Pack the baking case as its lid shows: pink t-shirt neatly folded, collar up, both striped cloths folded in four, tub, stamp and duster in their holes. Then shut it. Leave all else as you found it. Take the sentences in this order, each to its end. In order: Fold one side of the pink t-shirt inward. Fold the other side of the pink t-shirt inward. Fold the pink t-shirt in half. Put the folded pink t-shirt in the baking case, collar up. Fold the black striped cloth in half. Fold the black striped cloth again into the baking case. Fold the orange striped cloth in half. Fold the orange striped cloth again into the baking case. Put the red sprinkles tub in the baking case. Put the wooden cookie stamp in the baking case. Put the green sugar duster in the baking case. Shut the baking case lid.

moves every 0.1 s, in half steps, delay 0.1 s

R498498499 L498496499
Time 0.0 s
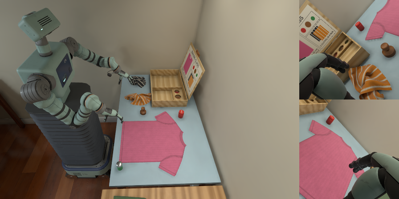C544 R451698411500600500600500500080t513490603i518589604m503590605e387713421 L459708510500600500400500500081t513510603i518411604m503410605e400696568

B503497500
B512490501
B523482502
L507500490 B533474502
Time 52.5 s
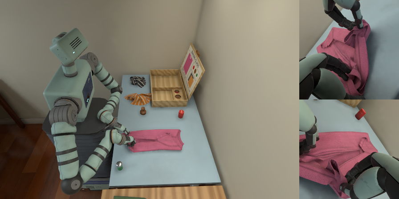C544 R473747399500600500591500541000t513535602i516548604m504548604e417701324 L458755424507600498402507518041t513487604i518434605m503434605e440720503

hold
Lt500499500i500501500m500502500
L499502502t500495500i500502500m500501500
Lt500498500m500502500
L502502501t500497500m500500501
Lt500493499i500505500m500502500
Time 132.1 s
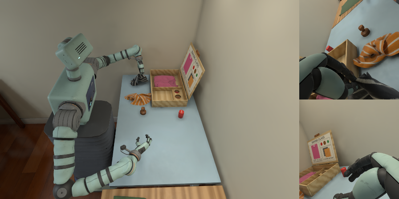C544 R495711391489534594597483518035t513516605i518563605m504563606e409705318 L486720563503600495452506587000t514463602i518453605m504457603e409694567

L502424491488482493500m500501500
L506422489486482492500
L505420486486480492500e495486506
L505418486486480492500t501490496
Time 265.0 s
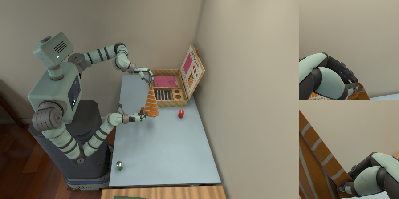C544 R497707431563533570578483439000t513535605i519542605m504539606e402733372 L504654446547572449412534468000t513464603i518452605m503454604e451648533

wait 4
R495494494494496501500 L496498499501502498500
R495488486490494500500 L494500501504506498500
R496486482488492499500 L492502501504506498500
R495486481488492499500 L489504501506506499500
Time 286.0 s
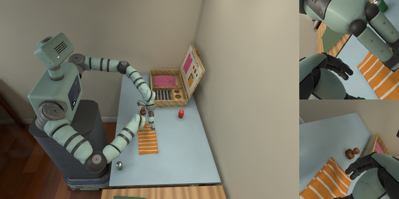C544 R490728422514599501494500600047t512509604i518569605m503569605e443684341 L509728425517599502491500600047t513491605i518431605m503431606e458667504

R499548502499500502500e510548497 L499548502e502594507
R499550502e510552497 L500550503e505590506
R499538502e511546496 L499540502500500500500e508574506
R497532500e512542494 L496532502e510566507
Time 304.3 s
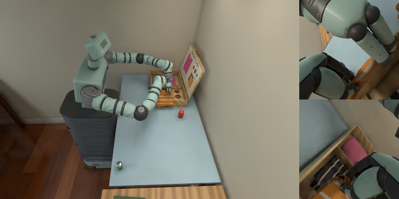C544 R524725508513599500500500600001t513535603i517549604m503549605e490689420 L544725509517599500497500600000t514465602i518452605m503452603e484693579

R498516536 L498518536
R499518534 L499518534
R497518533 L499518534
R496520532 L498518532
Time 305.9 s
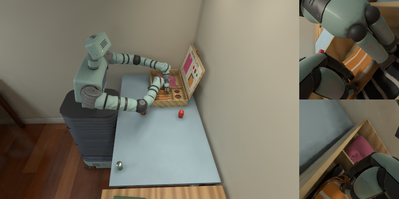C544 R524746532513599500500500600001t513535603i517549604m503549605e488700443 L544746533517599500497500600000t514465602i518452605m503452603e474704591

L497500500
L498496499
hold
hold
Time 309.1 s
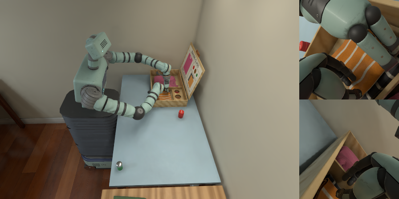C544 R524745536513594530500469595016t513525605i518553606m503554605e484711438 L543745537517594531496469595015t513474604i518447605m504446605e479697588

R496498505t500501500 L498498506507500500500t500500501i500500501
R496500505503500500500t500501500m500499500 L498500506t500498500i500501500
R497502508i500499500 L498502506t501494498i500503499m500502499
R497502508t500501500m500499500 L498502506t500501500i500501500m500501500
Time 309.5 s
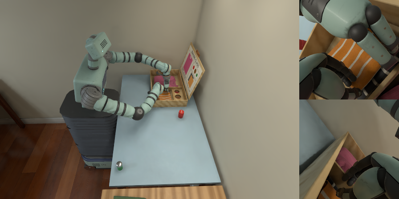C544 R524746538514593534500466594014t513526605i518552606m503553605e483713438 L543746539517592534496466594012t513472604i518448605m504448605e479696588

R496500505i500500499 L498500506i500499500m499500500
R497490500 L498490503497500500500i500498501m500499500
R498480499497500500500i500501500 L497480498m500499500
R498470499496500499500t500499500 L497472498496500499500
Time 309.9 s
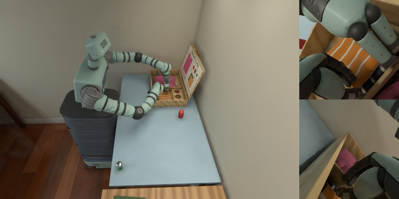C544 R524745539514593533500466594013t513527605i518552605m503552605e483713440 L543745540517593533496467594013t513473604i518448605m503448605e478696589

R497466498496500499500t500497500i500503500m500502500 L498466499496500499500t500503500i500498500m500497500
R496466495493500500500i500502500 L498466496493500500500
R499470492490500500500i500502500m500503500 L498468493490500500500i500498500
R497470490490500500500t500497500i500503500m500503500 L497470490489500501500t500503500i500497500m500497500
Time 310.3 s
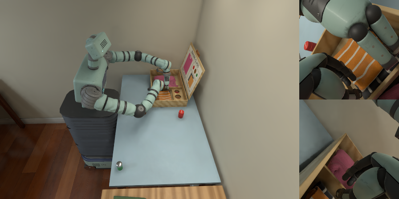C544 R524739539514595528500471596017t513524605i518554605m503554605e486708439 L543739539517594529496472596017t513476604i518446605m504445605e478694590

R495468486489500501500 L498470486490500500500t500503500i500497500
R497468480487500500500t500496500i500504500m500504500 L496468482488500499500t500504500i500496500m500496500
R497468478488500499500t500498500i500502500m500502500 L497468478487500500500m500498500
R497468475488500499500t500496500i500504500m500504500 L497470475489500501500t500504500i500496500m500496500
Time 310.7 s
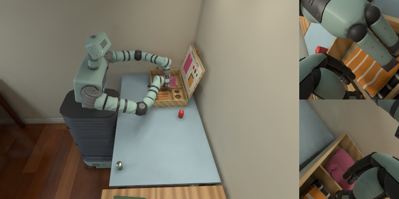C544 R524733535514597520500480598024t513521605i518558605m503557605e488701438 L543733536517596520496480598024t512479604i518442605m504442605e478693591

R499470474490500500500m500503500 L497470475490500500500
R498480483494500501500 L498480483
hold
L498496499
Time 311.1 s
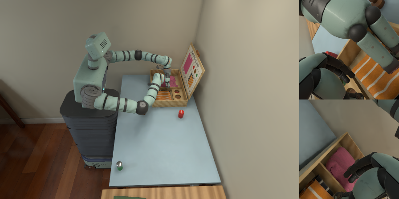C544 R524728531514598514500486599030t513518605i518561605m503561605e490696436 L543728532517597515496486599030t512482604i518439605m503439605e479691590

hold
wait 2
R495494486497500500500 L499494492498500499500t500501500i500499500m500499500
R493490472 L501490483496498495500t500502500i500498500m500498500e505496494
R492488464497502500500 L501488476498496493500
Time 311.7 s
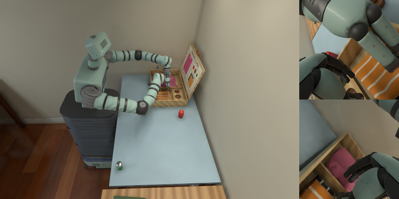C544 R524728530514598513500487599030t513518605i518561605m503561605e490696435 L544728531517597514496486599031t512482604i518439605m503439605e479691590

R492486458496502499500 L502486474498496493500t501503500i500498500m500498500
R492486454496502499500 L503486472496496492500
R491486453496502502500 L502488471495496494500t500503500i500498500m500498500
R490488447494504501500e497484458 L503488470495496494500t500502500
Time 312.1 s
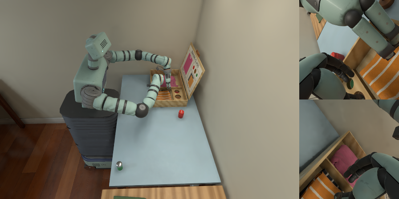C544 R523726521515598510501489599030t513518605i518561605m503561605e490694427 L545726526522597512492489599035t513485604i518437605m503436605e480691589

R491486443494504501500e494482452 L506486466496496492500t500502500i500497500m500498500
R489486439494502501500 L505486464494496491500t500502500m500498500
R489486436494502501500 L504488462496496489500t500502500i500497500m500498500
R488488433493504502500 L506492462496494489500t500503500m500498500
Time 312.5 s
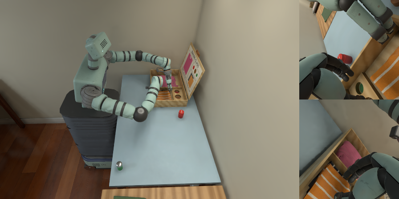C544 R521723509514599506504493600030t513518605i518561605m503561605e489691416 L547724519527596510489493599040t513487604i518434605m503434605e481691586

R488488430493504502500 L508492460494494491500i500498500m500498500
R489490426493504500500 L506492459494496491500t500503500i500498500m500497500
R488492420493504500500t500499500i500501500m500501500 L507494458494496488500
R488492417497506500500 L507496455497494488500t500503500i500497500m500497500
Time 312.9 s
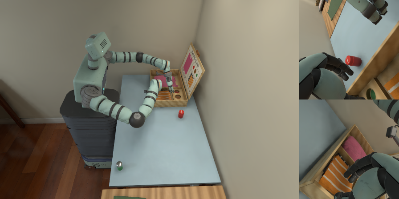C544 R519721493514599501507498600030t513518605i518561605m503561605e484687403 L549722510534594508484498599045t513489604i518432605m503432605e483692581

R487492415502508501500t500498500i500502500m500502500 L508498453501492488500
R487492409503510500500 L509498452501492488500t500503500i500497500m500497500
R487494405503512500500t500498500i500502500m500502500 L511500450503492487500
R486494403504512501500 L510502447503492487500t500502500i500498500m500498500
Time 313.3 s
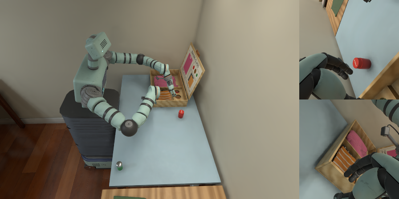C544 R517720473515599501513497599033t512517605i518563605m503562605e474685387 L552722499541591509479500598050t512492604i518429605m503429605e485693574

R486494403504512501500t500498500i500502500m500502500 L509502449503494487500t500502500i500498500m500498500
R486496406503512500500i500501500 L510502454503494487500t500502500i500498500m500498500
R487496409503510500500t500498500i500502500m500502500 L511502456503492487500t500502500i500498500m500498500
R487496415503510500500i500501500m500501500 L509504459501492488500t500502500i499498500m500498500
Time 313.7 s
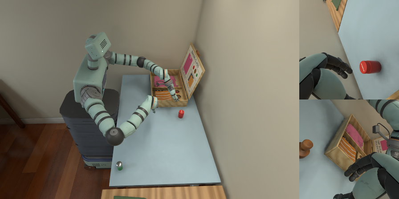C544 R514720452515599503522494597037t512515605i518564605m503564605e458681372 L555724488549586514474500596055t512494604i518427605m503427605e487694564

R488496420504512501500t500498500i500502500m500502500 L507506465501494488500t500502500i499498500m500498500
R489496426506512505500 L505506471
R488498430511512509500t500497500i500502500m500502500 L505506474t500502500i500499500
R489498436513512510500 L505508476m500499500
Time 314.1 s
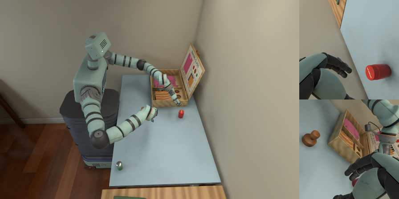C544 R512719433514599506531490595040t512513605i518566605m503566605e443675364 L558725480554582517469500595059t512496604i517425605m503425605e488695556

R489498441511510509500i500502500m500502500 L504510478i500499500
R489500446511510509500 L503512482
R488500450510510510500t501498500i500502500m500502500 L504512485t500501500i500499500m500499500
R488500456508510509500 L503512487
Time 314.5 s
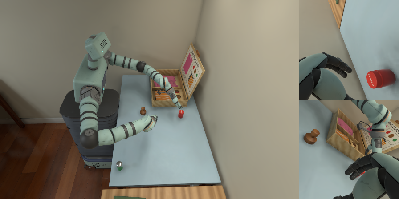C544 R510720419508599514539483590044t512511605i518568605m503568605e433669362 L559728474554582517469500595061t512497604i517424605m503424605e488695549

R490500460508508506500i500502500 L501510488i500499500
R492500464508508506500t500499500i500501500 L500510493
R492500471506506505500 L499508494
R494498485503504502500 L500502497
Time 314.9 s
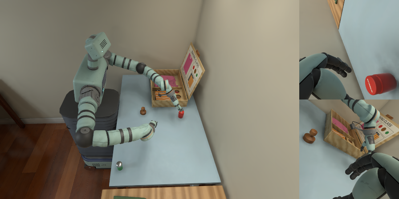C544 R508721410504598521547480586047t513510605i518570605m503569605e429666362 L560731471555582517469500595062t512498604i517423605m503423605e487696545

hold
R496496502 L496496502
hold
L499498502
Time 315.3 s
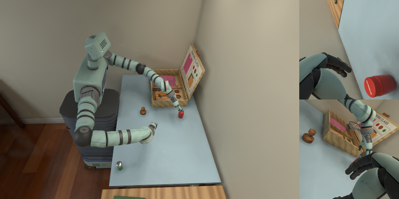C544 R508721408503597522548479585047t513509605i518570605m503569605e428665362 L561732471555582517469500595062t512498604i517423605m503423605e487696544

L503504500
L506510499
L508516499501498498500t500499500i500501500m500501500
L511522499i500502500
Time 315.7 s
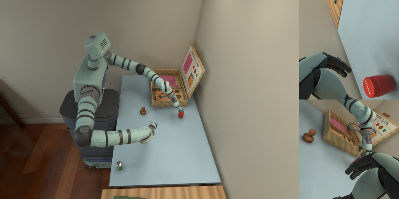C544 R508721408503597522548479585047t513509605i518570605m503569605e428665362 L562734470555582517469500595062t512498604i517423605m503423605e487696543

L510524500t501495500m500502500
L507524500t500498500m500502500
L508524503500500500500t500497500i500502500
L505524504t500492500i500506500m500504500
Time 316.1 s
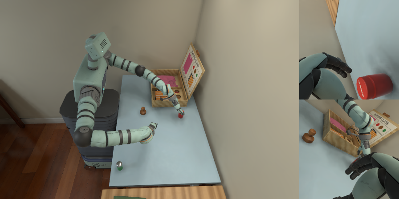C544 R508721408503597522548479585047t513509605i518570605m503569605e428665362 L565740470555582518468500595058t513495604i517425605m503425605e486698539

L504520505t500499500i500501500m500501500
L501516506t500493500i500504500m500503500
L498508503t500503500i500499500m501500500
Lm501500500
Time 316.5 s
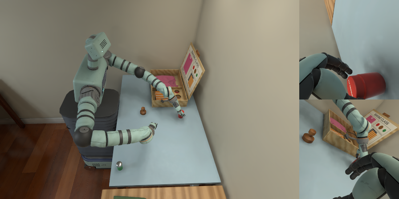C544 R508721408503597522548479585047t513509605i518570605m503569605e428665362 L566745470555582518469500595051t513491605i517428605m503427605e485699536

Lm500499500
hold
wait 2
L496496505
L495496506
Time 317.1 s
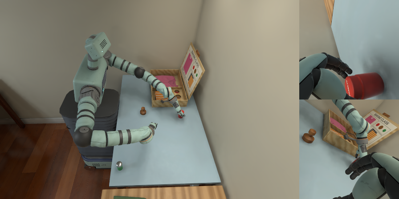C544 R508721408503597522548479585047t513509605i518570605m503569605e428665362 L566746470555582518469500595054t512494605i517428605m503427605e485699536

L495496506
hold
hold
Lt500498500i500501500m500502500
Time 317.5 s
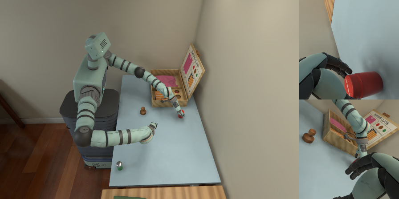C544 R508721408503597522548479585047t513509605i518570605m503569605e428665362 L566746471555582518469500595054t512494605i517428605m503427605e485700537

Lt500493500i500507500m500507500
Lt500488500i500512500m500512500
Lt500489500i500512500m500512500
Lt500498500i500501500m500501500
Lt501495499i500502499m500499500
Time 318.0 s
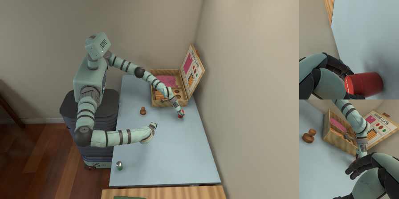C544 R508721408503597522548479585047t513509605i518570605m503569605e428665362 L566746471555582518469500595036t512486605i517437606m503438605e485700537

Lt501489498i500505499m500500499
Li500507499
Lt501488498i500509499m500505499
Li500510498
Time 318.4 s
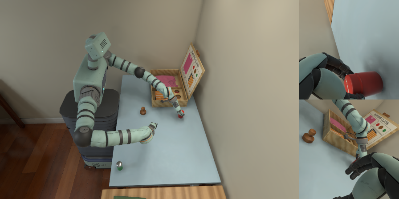C544 R508721408503597522548479585047t513509605i518570605m503569605e428665362 L566746471555582518469500595035t513483604i518436605m503436605e485700537

hold
hold
L495480504
L495464504
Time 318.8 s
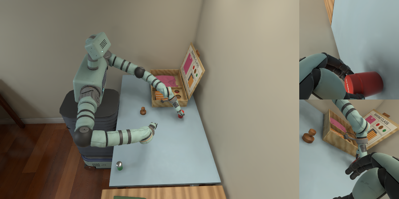C544 R508721408503597522548479585047t513509605i518570605m503569605e428665362 L566745471555582518469500595034t513484604i518437605m503438605e485700537

L495458504
L496456505
L495452506
L494448511
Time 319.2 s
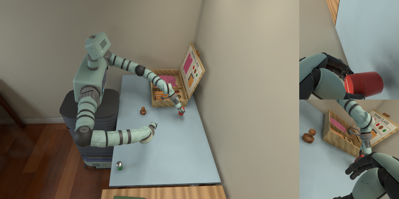C544 R508721408503597522548479585047t513509605i518570605m503569605e428665362 L566737471555582518469500595034t513484604i518437605m503438605e486697539

L495446524
L494446534e510476536
L493454542
L495466549
